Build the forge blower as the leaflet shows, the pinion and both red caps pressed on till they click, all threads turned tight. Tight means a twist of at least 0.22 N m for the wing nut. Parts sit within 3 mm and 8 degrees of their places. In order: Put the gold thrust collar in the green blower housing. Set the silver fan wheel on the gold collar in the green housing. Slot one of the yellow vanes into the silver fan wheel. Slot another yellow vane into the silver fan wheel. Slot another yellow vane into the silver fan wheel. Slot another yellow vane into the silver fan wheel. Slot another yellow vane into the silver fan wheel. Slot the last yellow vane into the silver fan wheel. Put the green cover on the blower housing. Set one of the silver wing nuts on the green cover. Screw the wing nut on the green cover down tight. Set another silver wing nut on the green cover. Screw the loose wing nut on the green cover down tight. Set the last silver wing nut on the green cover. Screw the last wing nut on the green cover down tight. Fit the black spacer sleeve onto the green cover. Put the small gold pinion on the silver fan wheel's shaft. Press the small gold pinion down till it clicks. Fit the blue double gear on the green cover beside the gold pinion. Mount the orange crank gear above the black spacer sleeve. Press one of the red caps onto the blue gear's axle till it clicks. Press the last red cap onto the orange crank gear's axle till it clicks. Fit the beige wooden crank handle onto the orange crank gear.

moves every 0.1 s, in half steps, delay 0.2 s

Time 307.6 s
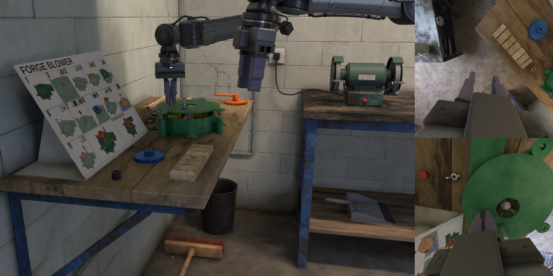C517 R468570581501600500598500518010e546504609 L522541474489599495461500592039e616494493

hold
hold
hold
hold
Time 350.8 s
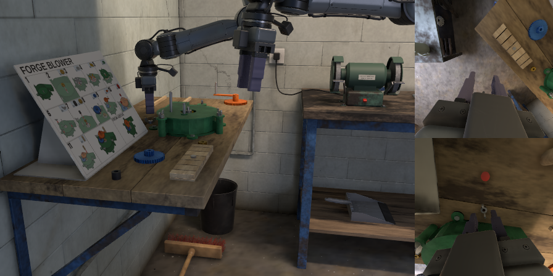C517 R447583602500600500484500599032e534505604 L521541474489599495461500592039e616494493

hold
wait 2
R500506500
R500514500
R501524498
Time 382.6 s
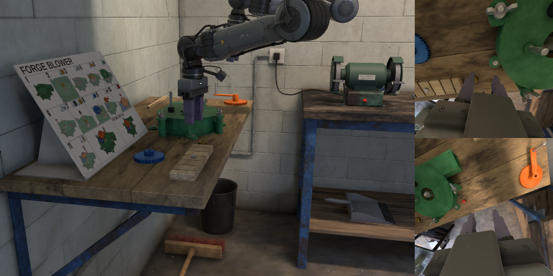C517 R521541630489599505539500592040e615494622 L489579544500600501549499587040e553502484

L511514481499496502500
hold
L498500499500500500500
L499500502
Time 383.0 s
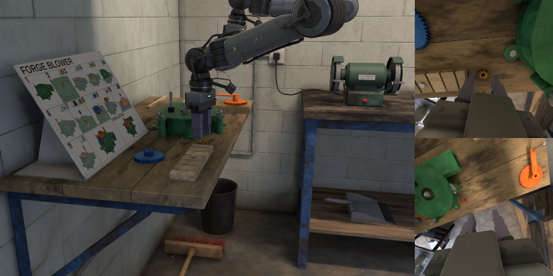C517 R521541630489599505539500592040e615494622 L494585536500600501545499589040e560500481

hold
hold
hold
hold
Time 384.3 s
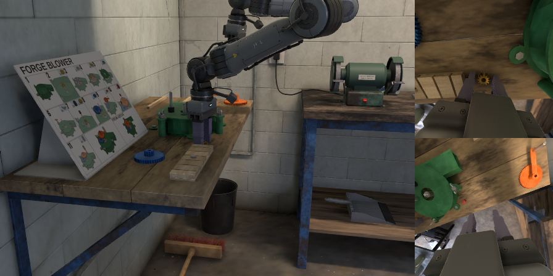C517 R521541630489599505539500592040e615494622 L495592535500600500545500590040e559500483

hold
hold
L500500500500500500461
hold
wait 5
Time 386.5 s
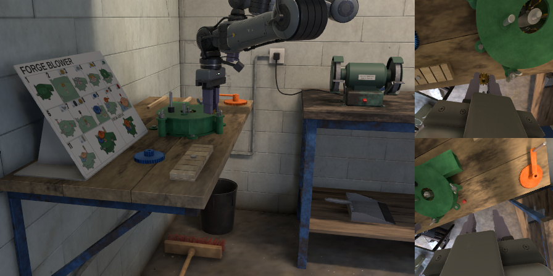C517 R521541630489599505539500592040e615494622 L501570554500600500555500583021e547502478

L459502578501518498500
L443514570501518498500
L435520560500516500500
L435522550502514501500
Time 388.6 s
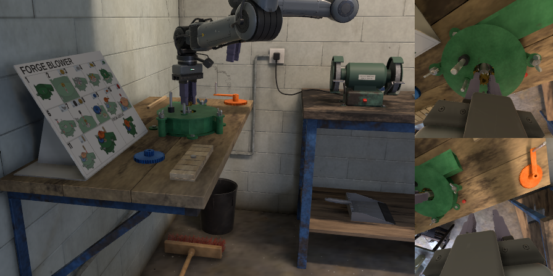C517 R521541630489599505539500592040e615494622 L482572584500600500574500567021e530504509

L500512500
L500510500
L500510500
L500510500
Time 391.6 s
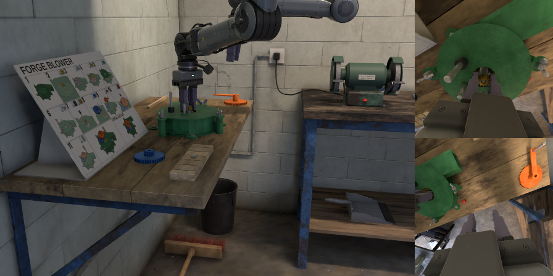C517 R521541630489599505539500592040e615494622 L482577584499600500574501567032e529504510

L500502500
L501502498
L501494498
L501482498
L500478500
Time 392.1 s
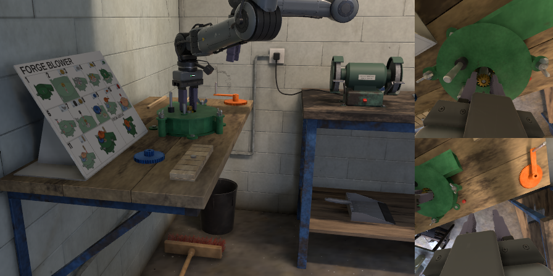C517 R521541630489599505539500592040e615494622 L482577584499600500574501567032e529504509

L500484500
L500492500
hold
hold
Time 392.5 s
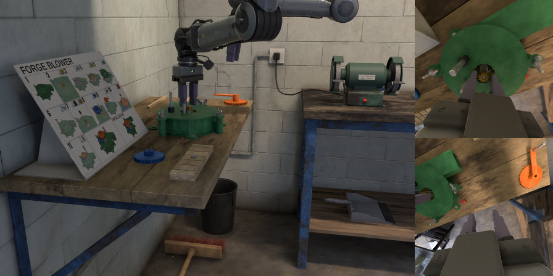C517 R521541630489599505539500592040e615494622 L482573584499600500574501567032e530504508

L500500500500500500479
hold
hold
hold
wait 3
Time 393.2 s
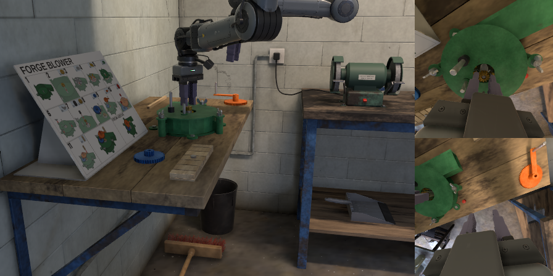C517 R521541630489599505539500592040e615494622 L482573584499600500574501567017e530504508

L500504500
L500510500
L500514500
L499516502
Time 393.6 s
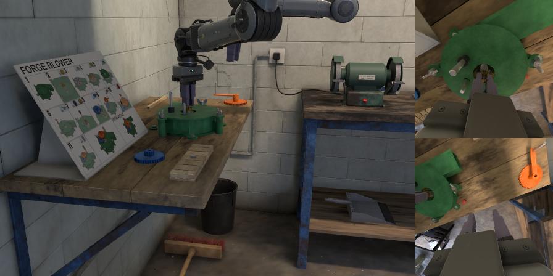C517 R521541630489599505539500592040e615494622 L482573584499600500574501567011e530504508

L500522500
L500530500
L500530500
hold
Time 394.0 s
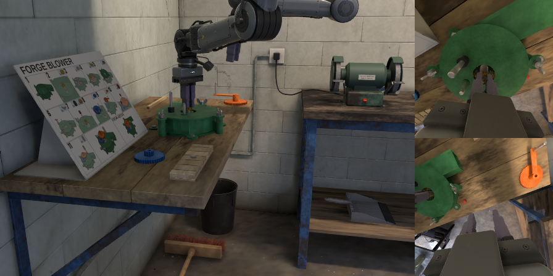C517 R521541630489599505539500592040e615494622 L482574584500600500574500567011e530504509

L500526500
L500518500
L500508500
L500496500
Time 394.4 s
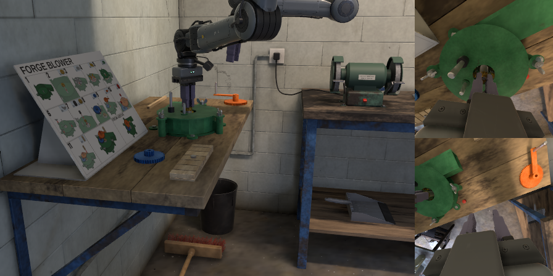C517 R521541630489599505539500592040e615494622 L482574584500600500575500567011e529504510

L500492500
hold
hold
hold
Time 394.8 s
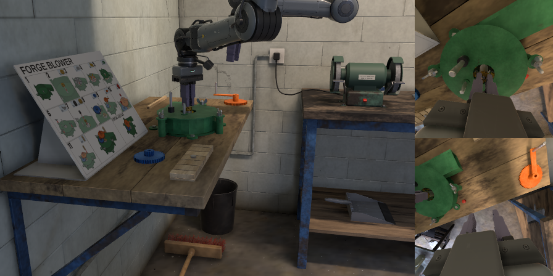C517 R521541630489599505539500592040e615494622 L482573585499600500574500567011e529504509

L500490500500500500528
L499478497
L497464491500496500500
L492454476500492500500
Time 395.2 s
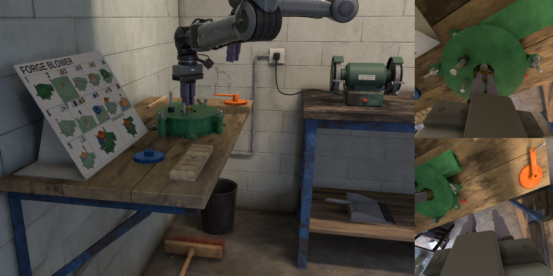C517 R521541630489599505539500592040e615494622 L482572584499600500574500567011e529504509

L485460451500484500500
L480472426500476500500
L475486405500468500500
L471496396500464500500
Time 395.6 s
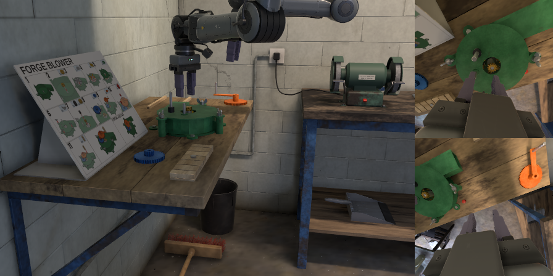C517 R521541630489599505539500592040e615494622 L479563577499600500568500573039e531504503

L469502392500464500500
L468502391500464500500
L469502392500464500500
L470504395500466500500
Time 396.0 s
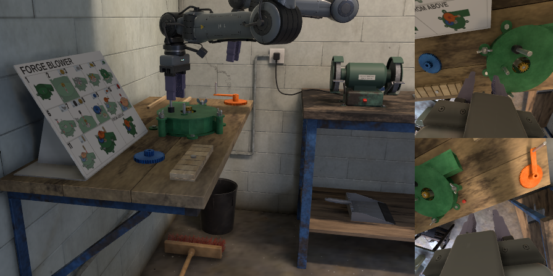C517 R521541630489599505539500592040e615494622 L473562554499600501546500589039e538505493

L470516398498468499500
L471532403498468499500
L472548409499468502500
L475560415499472502500
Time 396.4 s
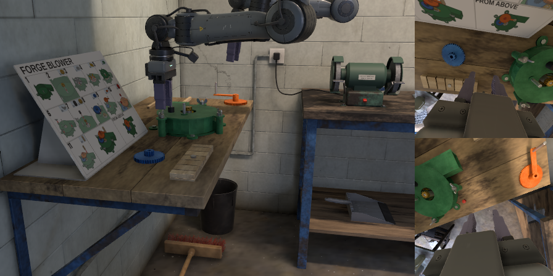C517 R521541630489599505539500592040e615494622 L466564530500600501522499598039e546504490

L478564422500474500500
L480558433500478500500
L487544452499484502500
L490528472499490502500
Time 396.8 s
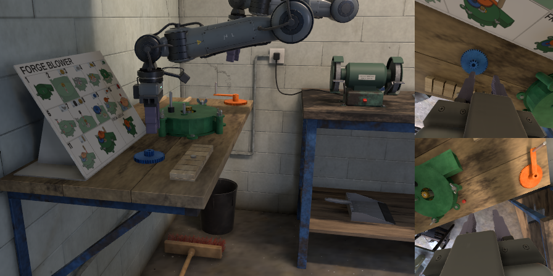C517 R521541630489599505539500592040e615494622 L461577512500600501500499600039e548504497

L495514487
hold
hold
hold
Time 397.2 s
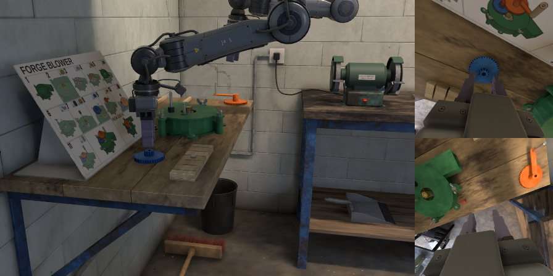C517 R521541630489599505539500592040e615494622 L459582507499600500494499600039e546504500

hold
hold
L500500500
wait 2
L500508500
L500518500498498499500
L499528502
L498534499
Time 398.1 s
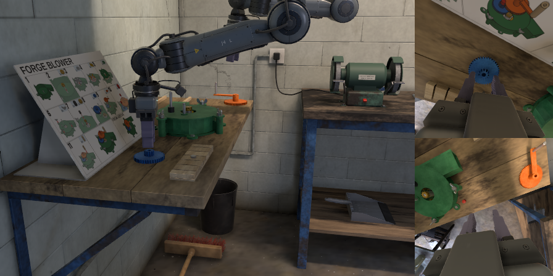C517 R521541630489599505539500592040e615494622 L459584507499600500494500600039e546504500

L500526500
L500516500
hold
hold
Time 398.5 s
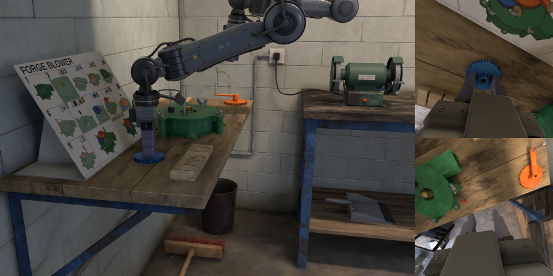C517 R521541630489599505539500592040e615494622 L459589507500600500494500600039e544504501

hold
L502500501500500500461
hold
hold
hold
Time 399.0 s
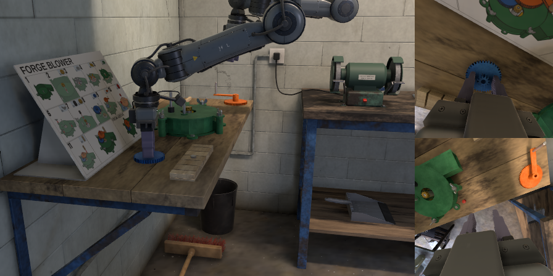C517 R521541630489599505539500592040e615494622 L459590507500600500494500600039e544504501

hold
hold
L500496500
L500486500
L502470508500504500500
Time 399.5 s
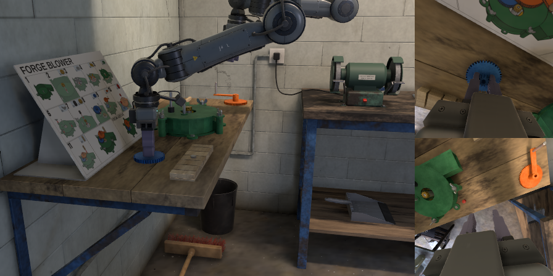C517 R521541630489599505539500592040e615494622 L459590507500600500494500600022e544504501

L504450522500508500500
L511432541500512500500
L515422556500518500500
L519420568500522500500
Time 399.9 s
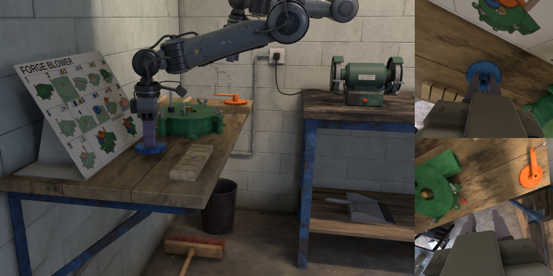C517 R521541630489599505539500592040e615494622 L460582510500600500498500600022e546504499

L520420574501522498500
L524426579501524498500
L525436585500526500500
L526456590500528500500
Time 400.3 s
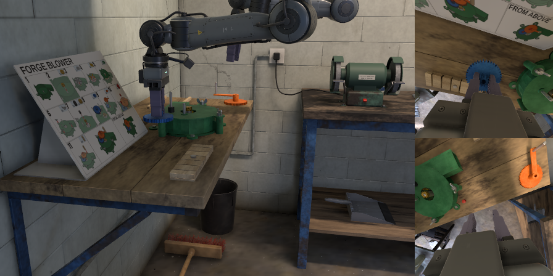C517 R521541630489599505539500592040e615494622 L465565525500600500514500599022e548504491

L527478598503532499500
L529496604503534499500
L530510605500532500500
L528520601500532500500
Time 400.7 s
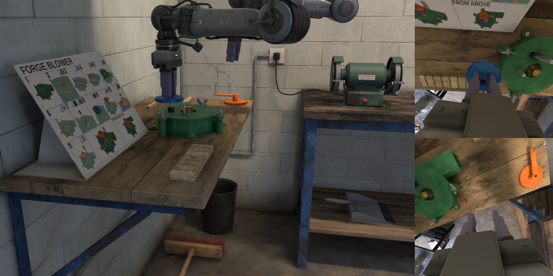C517 R521541630489599505539500592040e615494622 L471557546500600500536500593022e542504488

L525524595500530500500
L520520577502524501500
L514512551502516501500
L508506527501508498500
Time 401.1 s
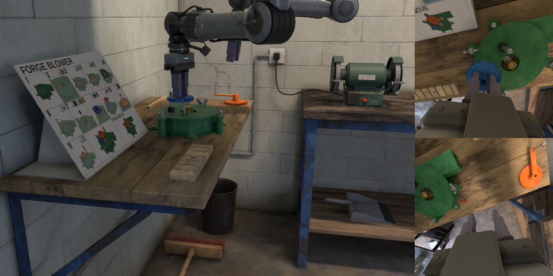C517 R521541630489599505539500592040e615494622 L478562567500600499556501583022e535505496

hold
L498498503500500500500
hold
hold
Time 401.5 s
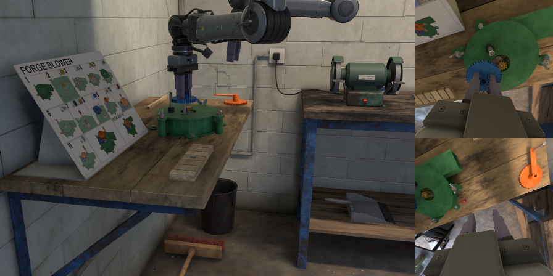C517 R521541630489599505539500592040e615494622 L479563572500600500561500580022e533505500

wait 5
L500500500
L501502498
L501504498
L499506497
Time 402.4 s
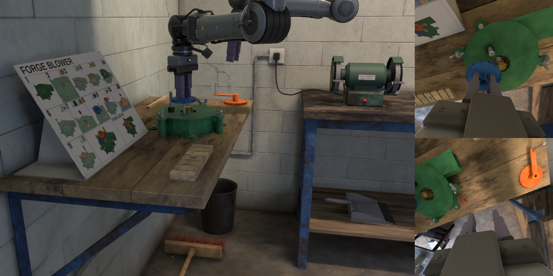C517 R521541630489599505539500592040e615494622 L479564572500600500561500580022e533505500

L499508497
L500508500502500501500
L500506500
L500494500
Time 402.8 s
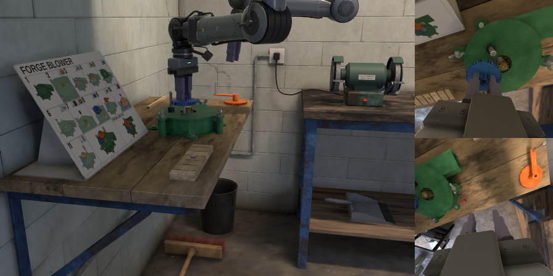C517 R521541630489599505539500592040e615494622 L479566571500600500561500579022e534505500

hold
L498494499498500499500
hold
hold
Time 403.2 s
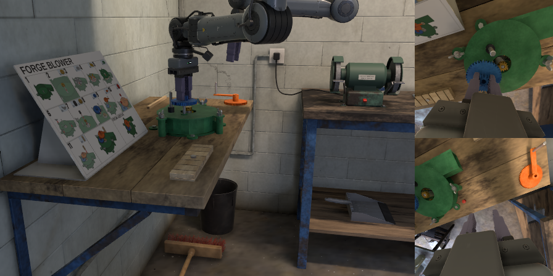C517 R521541630489599505539500592040e615494622 L479565571500600501561500580022e534505499

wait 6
L500498500502500501500
L499496502
hold
L501498503
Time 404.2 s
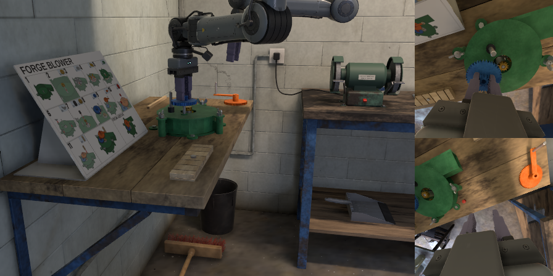C517 R521541630489599505539500592040e615494622 L479565571500600501561500580022e534505499

L502502501
L500506500
L500506500
L500504500
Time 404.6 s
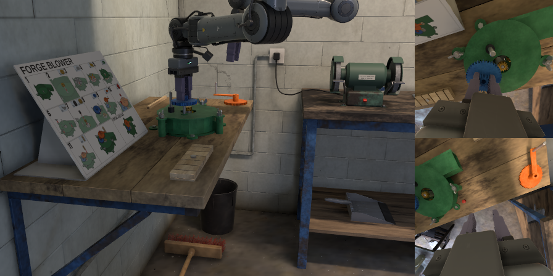C517 R521541630489599505539500592040e615494622 L479566572500600501561500580022e534505500

L500502500
hold
hold
L500506500
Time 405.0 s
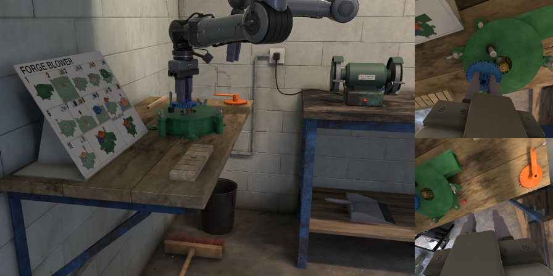C517 R521541630489599505539500592040e615494622 L479567572500600501561500580022e534505500

L500516500
L500524500
L499528502
L500520500
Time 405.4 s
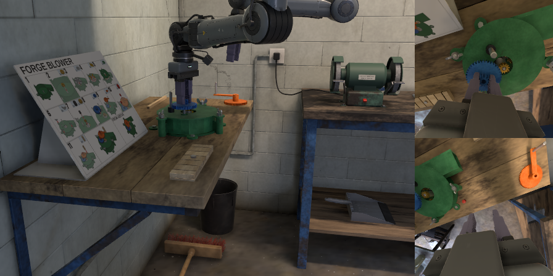C517 R521541630489599505539500592040e615494622 L479569572500600501561500580022e534505500

L500510500
hold
hold
hold
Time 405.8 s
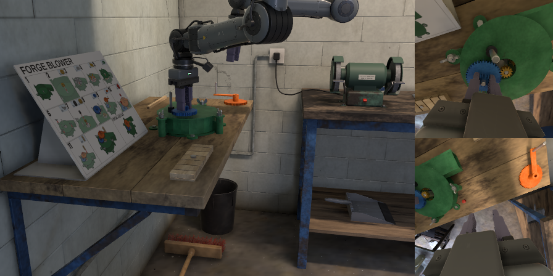C517 R521541630489599505539500592040e615494622 L479574572500600501561500580022e535505501

L498502499500500500522
hold
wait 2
L500500500
hold
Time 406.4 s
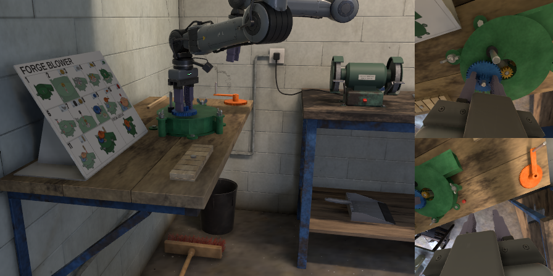C517 R521541630489599505539500592040e615494622 L479574572500600501561500580042e534505501

R501504506 L502496501
R502510516 L500488500
R503520531499498497500 L501478498
R504532551498496496500 L499464497
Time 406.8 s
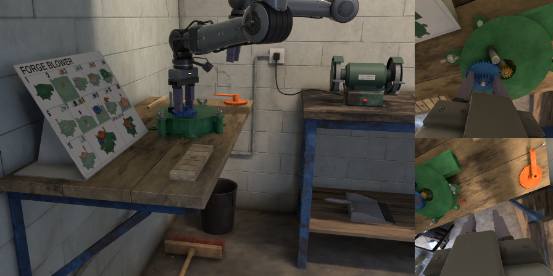C517 R521541631489599505539500592040e615494621 L479573572500600501561500580044e534505501

R506544569498496496500 L500454490500498500500
R508552581501496496500 L501450477500494500500
R511554587501496496500 L504452455501490503500
R510554589499496494500 L506458434502486504500
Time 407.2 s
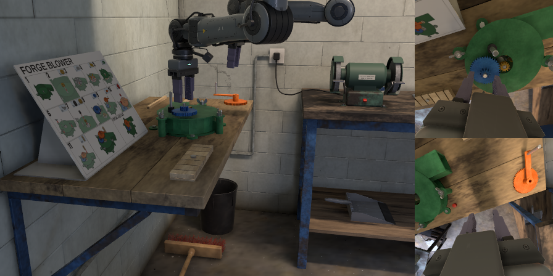C517 R522549644491600503537501593040e609497606 L479565570500600501560500580044e534505499

R509556586499494494500 L506462417502484504500
R510556589501494496500 L507464408502480504500
R510556589501496496500 L509466405502480504500
R510554589499496494500 L509466405503480507500
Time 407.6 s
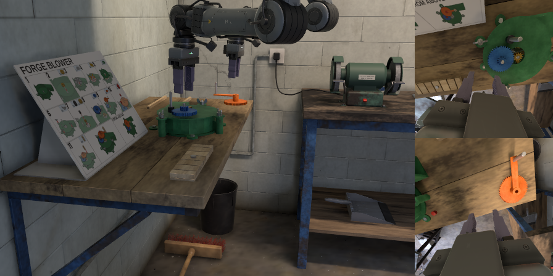C517 R525562663495600501533501594040e591501597 L480555555497600502550500586044e540504487

R508550588501496496500 L506466405503478507500
R508544578501496496500 L507466404501478506500
R507536561501496496500 L507468408499480504500
R504524544 L506470417499484504500
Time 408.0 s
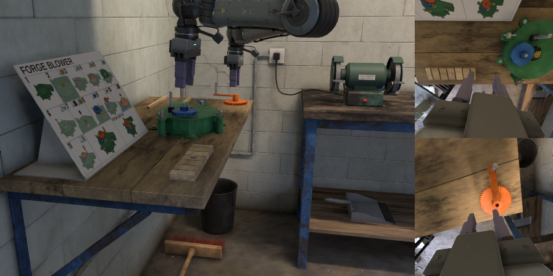C517 R527574681498600500530501595040e576504605 L482548533492600504536499593044e553500474

R503512524 L505476436501486503500
R502504508 L503484456501490503500
L501492477
L500498490
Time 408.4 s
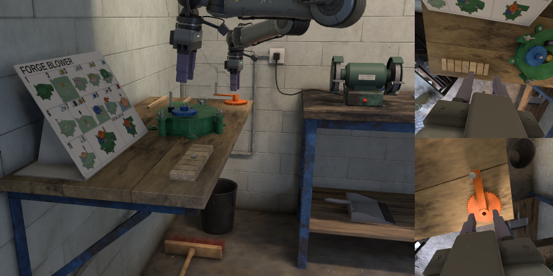C517 R528578689500600500529500596040e571505612 L483542517489599504524499597044e566495471

hold
hold
hold
L499500502500498500500
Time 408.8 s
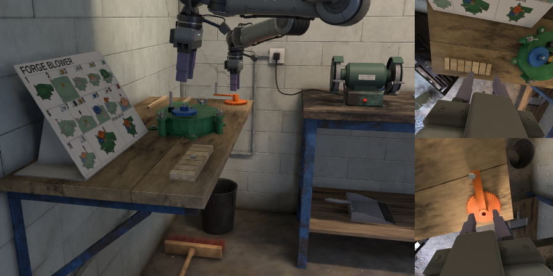C517 R528578689499600500529500596040e571505612 L483541515488599503524500597044e569494471

hold
L500500500
hold
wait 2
R500508500
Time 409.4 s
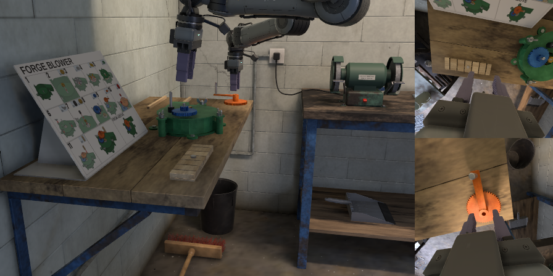C517 R528578689499600500529500596040e571505612 L483541515488599503523500597044e568494471

R498516499
R499528497
R499538497501500498500
R501540498
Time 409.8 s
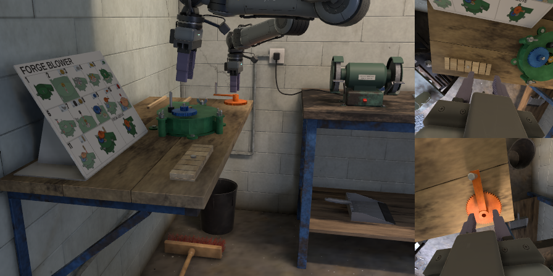C517 R528581689499600500529500596040e571505612 L483541515488599503523500597044e568494471

R500536500
R500524500
R499512502
hold
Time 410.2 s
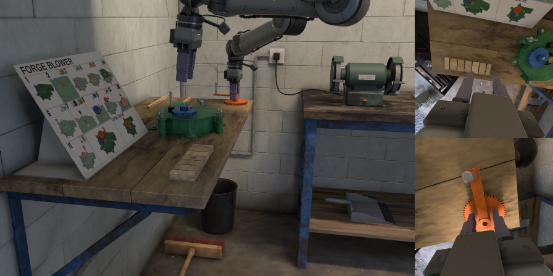C517 R528589688500600500529500596040e569505613 L483541515488599503523500597044e568494471

R500502500
hold
hold
hold
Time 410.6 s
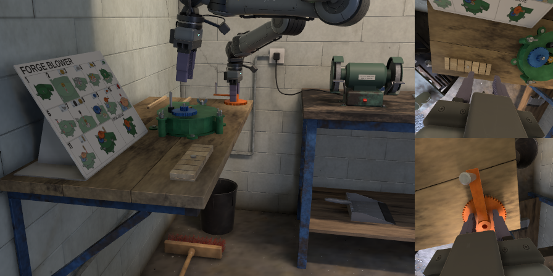C517 R528590688500600501529499596040e568505614 L483541515488599503523500597044e568494471

R500500500500500500460
hold
hold
hold
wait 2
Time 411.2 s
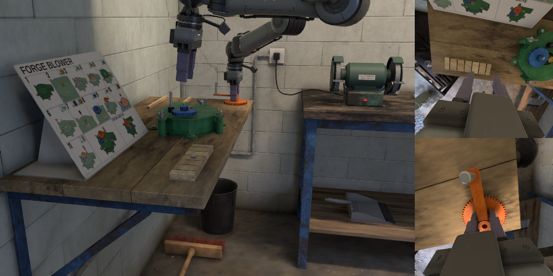C517 R528590688500600501529499596027e568505614 L483541515488599503523500597044e568494471

R500498500
R500490500
R499480497
R496462485500506500500
